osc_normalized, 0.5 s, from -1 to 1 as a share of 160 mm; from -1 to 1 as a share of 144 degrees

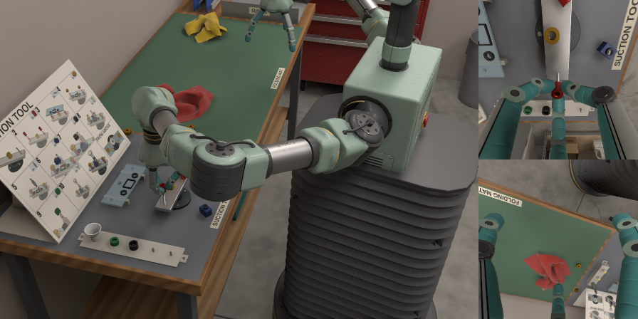R 410 -191 1058, 0 0 -100, 0 100 0, 142, tips 0 -82 147, 71 41 147, -71 41 147. L 454 381 902, 1 -1 -100, -76 -65 1, 10, tips 0 12 146, 12 -6 146, -11 -6 146. Base. Camera -160 1190 1784, 35 -70 -63, -90 -45 0

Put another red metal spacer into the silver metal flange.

[0.000, 0.000, 0.000, 0.000, 0.000, 0.000, -1.00, 0.000, 0.000, 0.000, 0.000, 0.000, 0.000, 0.000, 0.000, 0.000, -0.002, 0.000, -0.160, -0.002, 0.000, 0.000, 1.00, 0.000, 0.000, 0.000, 0.000, 0.007, -0.002, 0.000, -0.012, 0.011, 0.000, 0.000, 0.000]
